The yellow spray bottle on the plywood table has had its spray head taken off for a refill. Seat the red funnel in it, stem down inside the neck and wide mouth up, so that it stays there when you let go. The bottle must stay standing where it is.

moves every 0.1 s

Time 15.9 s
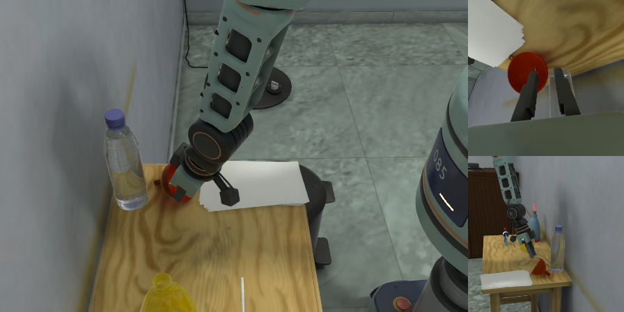C544 R469675404466590527450507414024e519532371

R489500510496506493500
hold
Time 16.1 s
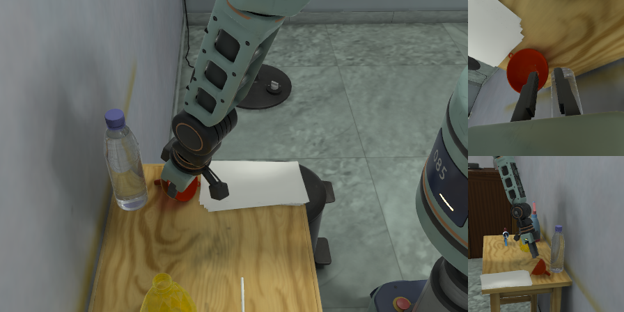C544 R466675407473593526446507416024e519534369

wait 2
R500500500
hold
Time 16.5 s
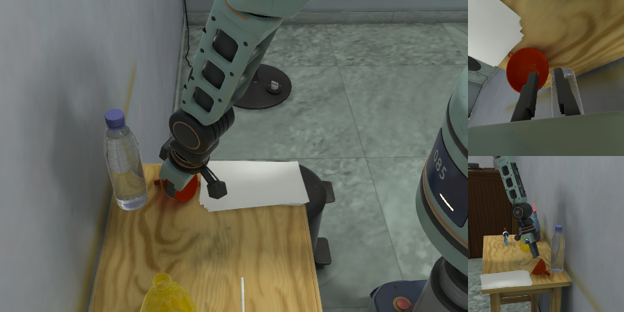C544 R466675407473593526446507416024e519535368

R500502500
R499505501
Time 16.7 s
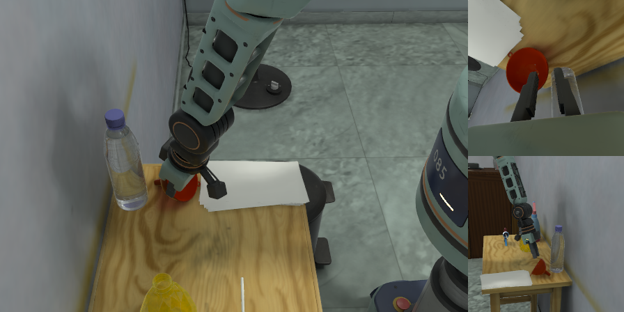C544 R466675407473593526446507416024e518535368

R497511503499500499500
R495518505
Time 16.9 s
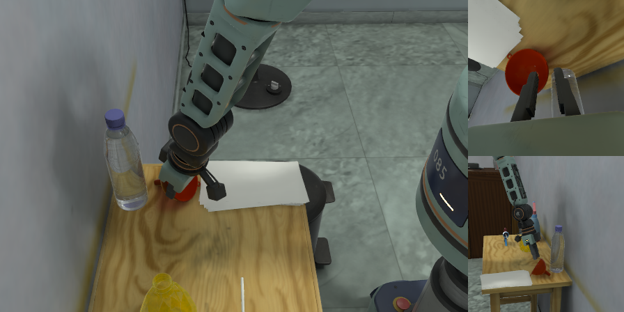C544 R466677407473593525446507416024e518536369

R493522506
R494523506
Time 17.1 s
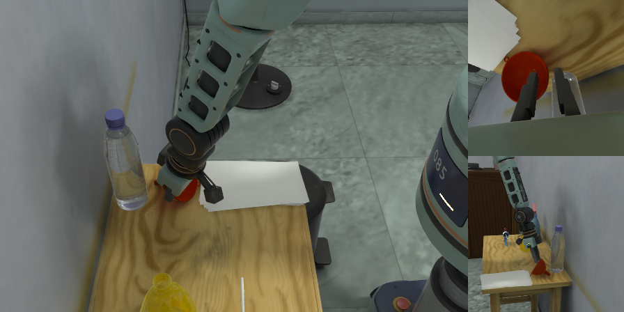C544 R464681408474593525446507416024e517539370

R494519505
R496513504
